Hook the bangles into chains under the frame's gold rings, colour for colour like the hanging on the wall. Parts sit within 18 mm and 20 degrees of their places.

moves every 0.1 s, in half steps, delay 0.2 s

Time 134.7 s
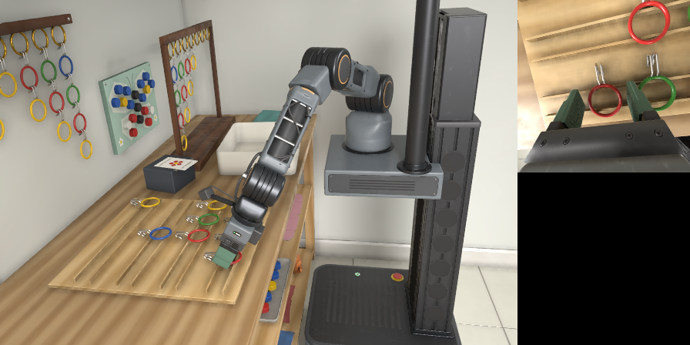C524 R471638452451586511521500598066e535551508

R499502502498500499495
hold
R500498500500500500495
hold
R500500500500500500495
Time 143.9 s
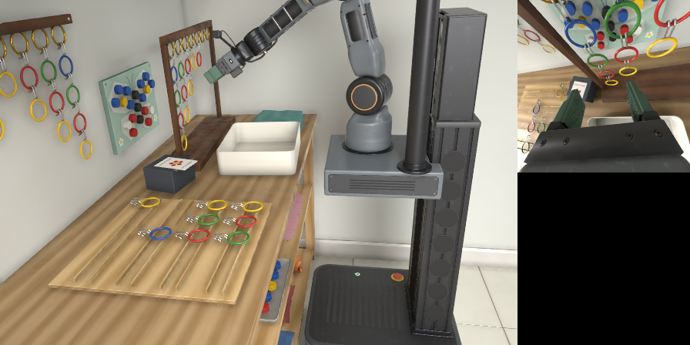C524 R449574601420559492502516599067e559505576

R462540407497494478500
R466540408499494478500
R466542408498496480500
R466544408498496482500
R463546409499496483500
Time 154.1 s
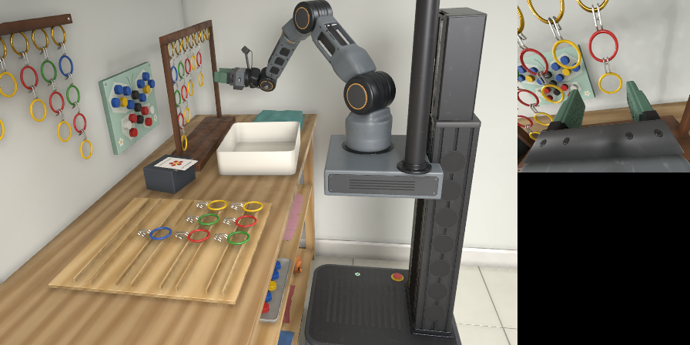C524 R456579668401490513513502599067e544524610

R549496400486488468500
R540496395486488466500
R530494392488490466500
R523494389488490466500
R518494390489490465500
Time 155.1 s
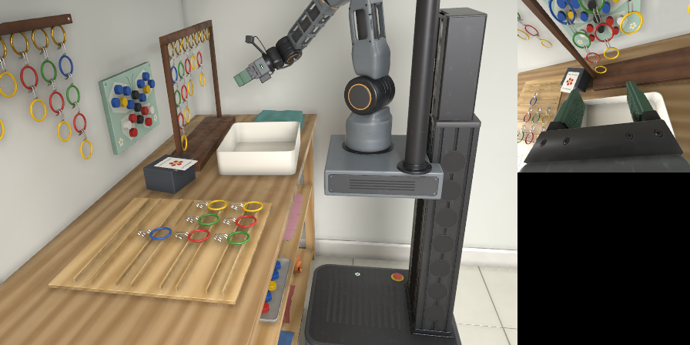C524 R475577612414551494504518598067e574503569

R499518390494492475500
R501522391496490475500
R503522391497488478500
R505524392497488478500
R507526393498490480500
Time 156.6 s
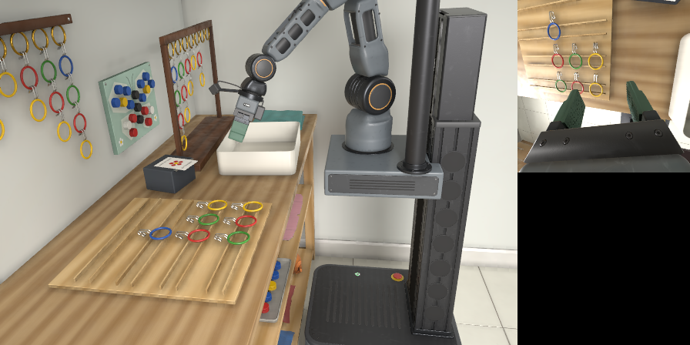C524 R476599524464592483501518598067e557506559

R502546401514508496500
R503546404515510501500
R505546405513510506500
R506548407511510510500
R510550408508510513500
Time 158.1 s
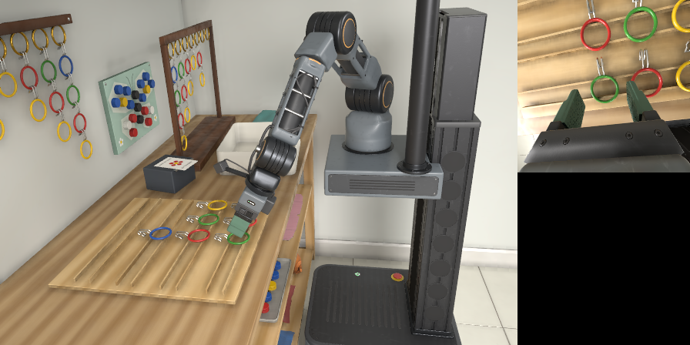C524 R478630470451587510520500598067e540532518

hold
R493514502
R489528502
R487532502
R487528502499500502495
R489522502
R493516502
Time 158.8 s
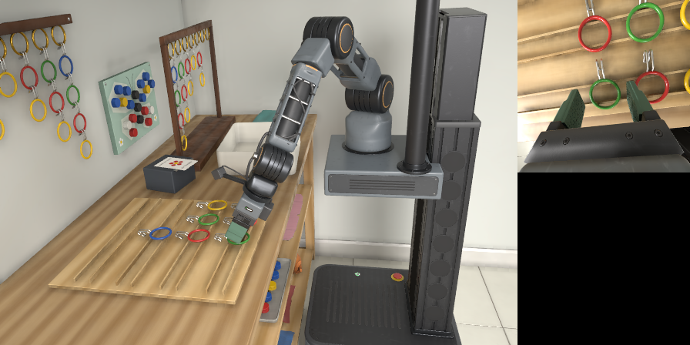C524 R476636471451587510520500598067e537536516

R496508501500500500495
hold
R500500500500500500495
hold
R500500500500500500495
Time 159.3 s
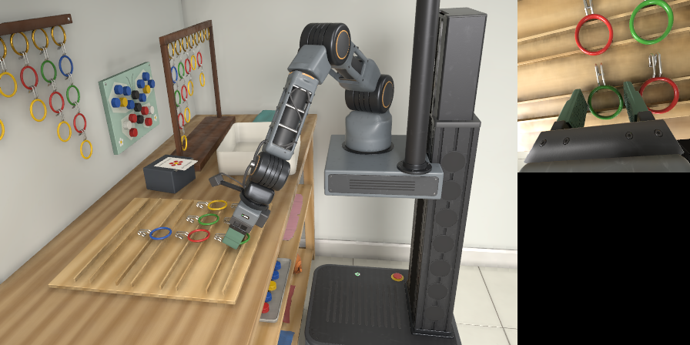C524 R474638471451586510520500598056e536538516

hold
R500496500
R500476500
R499452504
R497426520497498497500
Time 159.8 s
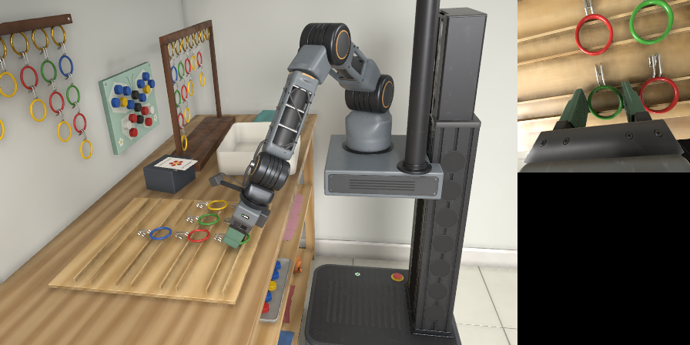C524 R474638471451586510520500598054e537536516

R493412538495496496500
R493410557495494496500
R493418570495492496500
R494426580495492496500
R494434587495492496500
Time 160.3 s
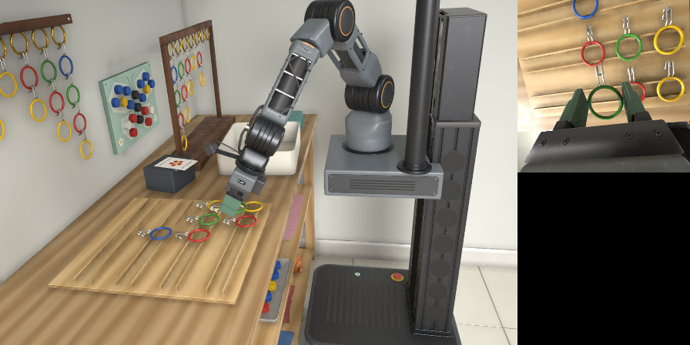C524 R473616481453588505516503599054e543520532

R494440591493492496500
R495446595492494497500
R494452599494494500500
R491456601493494502500
R491458601492496504500
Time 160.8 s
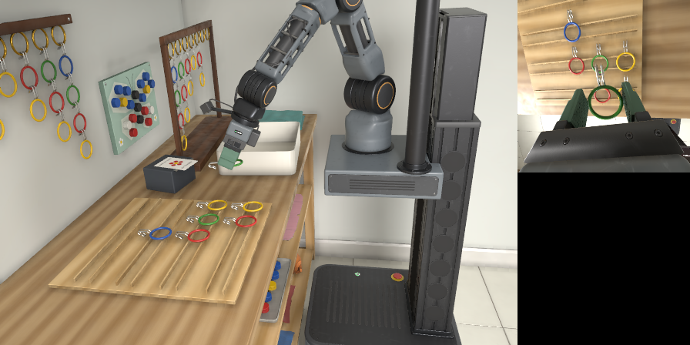C524 R472598508456589495508510599054e553508552

R493460603494496506500
R494460604497496508500
R494460604497498509500
R496462604498500512500
R496462606500502513500
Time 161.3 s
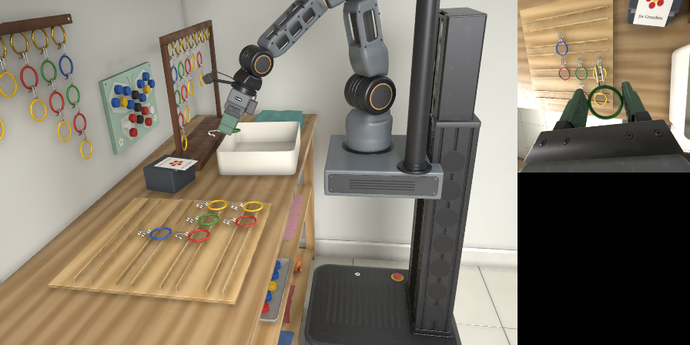C524 R470588534452587488504516599054e566504565

R496462606502502513500
R499462608503504516500
R501462608506506519500
R501464608506506519500
R499466608507508517500
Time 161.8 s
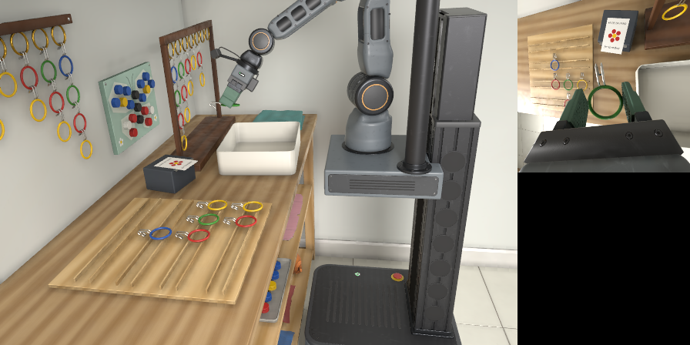C524 R470578563440579488503517598054e578503567

R499466609507508517500
R493468609505508516500
R486468609505506516500
R478468609502504518500
R472470607500504519500
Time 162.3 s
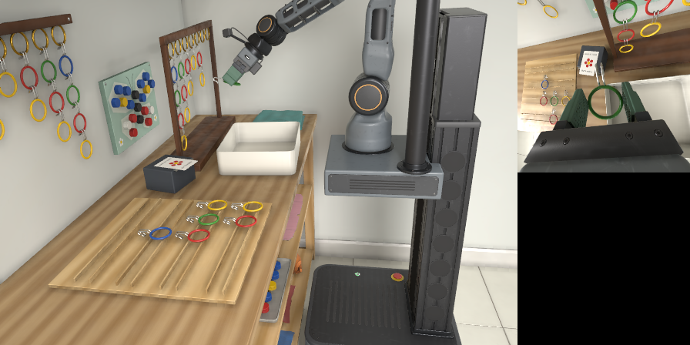C524 R469568592427568496507514599054e579503566

R467472605499502521500
R463472604499502523500
R463472604500502525500
R463472604501500528500
R466474607502500530500
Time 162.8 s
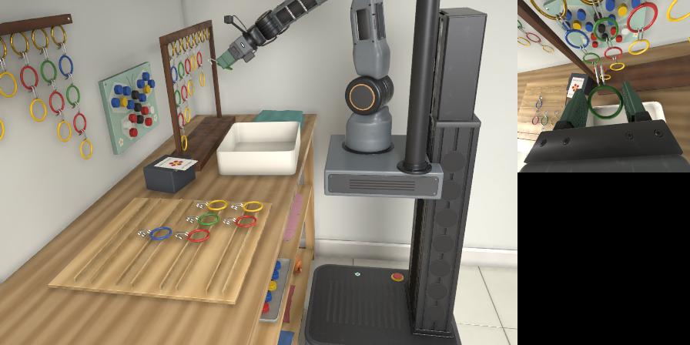C524 R461559621415552497506516599054e565504576

R470476608504502531500
R476478608506504534500
R480482609507506534500
R486484611510508533500
R489486613510510533500
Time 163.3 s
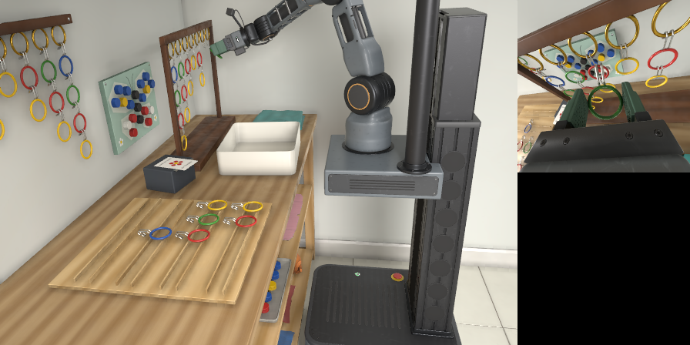C524 R453552654403522500503513599054e553511594

R496490613512510534500
R499494609514512532500
R497498596513512530500
R495500578511510525500
R488502553507508517500
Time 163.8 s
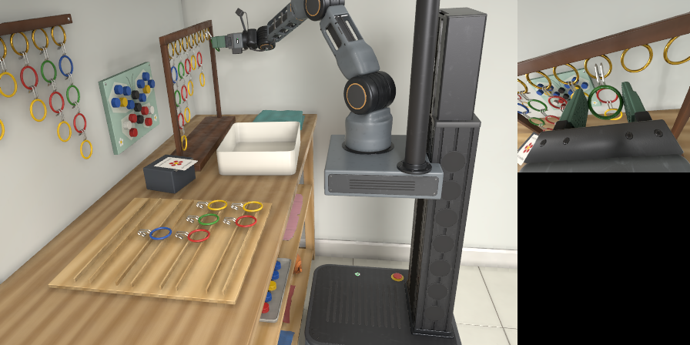C524 R452549682401494510509504599054e546525612

R482502528505506510500
R485502508
R494502500
hold
hold
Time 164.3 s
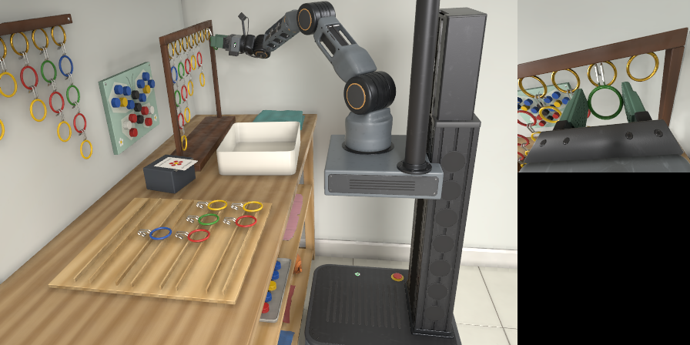C524 R449550692403482514515500599054e542531618

hold
hold
R489508501
R478518501
R473526504
R473526504
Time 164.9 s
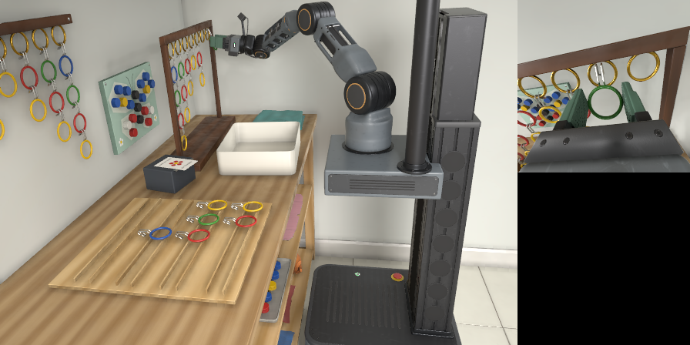C524 R447552692403482514514500599054e541533619

R478524501
R487522502
R496520501
R502518501500498500513
R503514499
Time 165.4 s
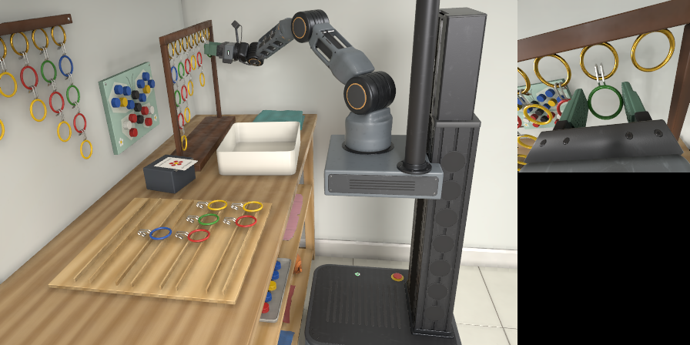C524 R442557692403482514514500599054e538538621

R502508501500500500500
hold
hold
hold
hold
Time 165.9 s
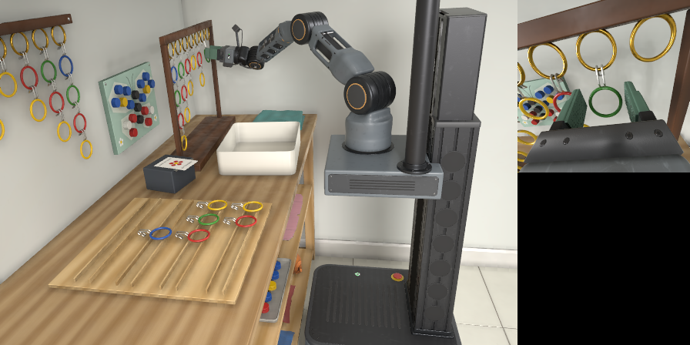C524 R442560692403482514514500599068e537539621

hold
hold
hold
R523500495
R548500489501500498500
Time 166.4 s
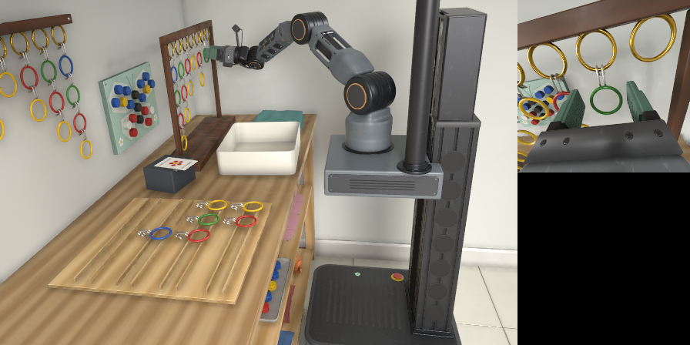C524 R442560692403482514514500599067e537539621

R570500473498500493500
R577504452496498488500
R569506426494494481500
R554510409493492477500
R537512396492492474500
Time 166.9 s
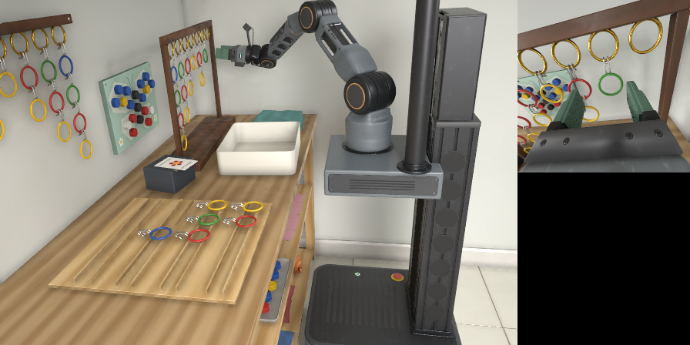C524 R458561685402489513513501599067e548524613

R522514391491490471500
R510516389489490471500
R500516388489490469500
R492516387491492470500
R487514390491492470500
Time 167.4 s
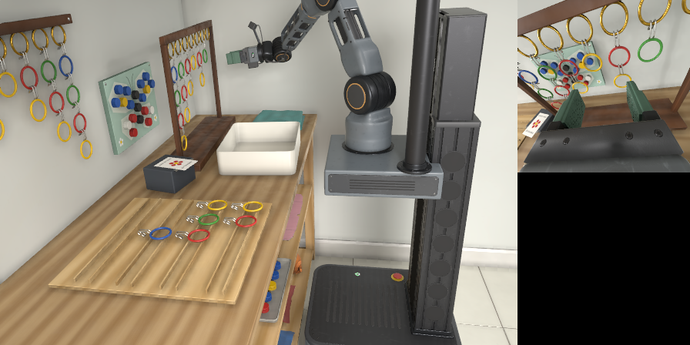C524 R465564657401515506507507599067e557510594

R484514391491492470500
R482514392493494470500
R479516394495494471500
R478518396494494473500
R478522396494494475500
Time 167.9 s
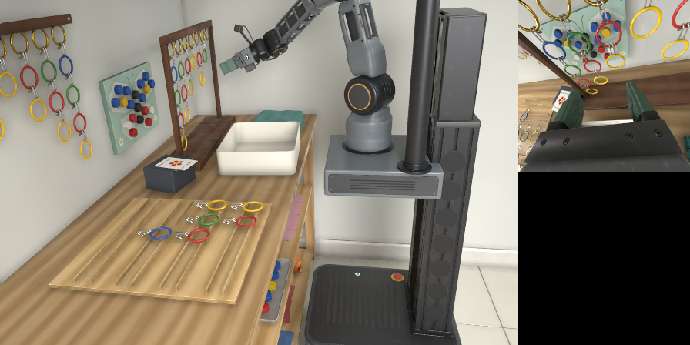C524 R460569623410544498504513599067e563505578

R476524397496492475500
R473524398495492477500
R473526398495492477500
R473530398496492480500
R475530399496492482500
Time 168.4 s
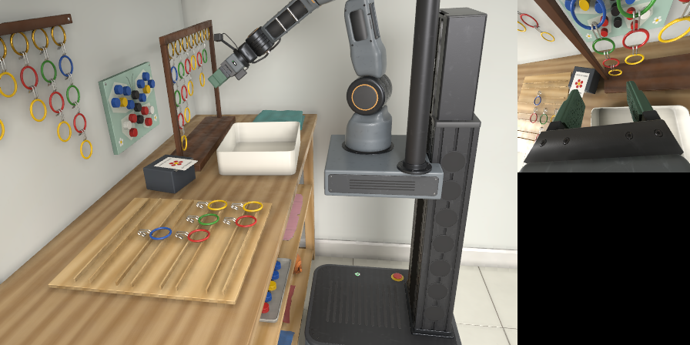C524 R454575598422562491501517599067e562505573

R478530397498492482500
R482530397498494482500
R482530397498494482500
R482530399498494482500
R477530399498494482500
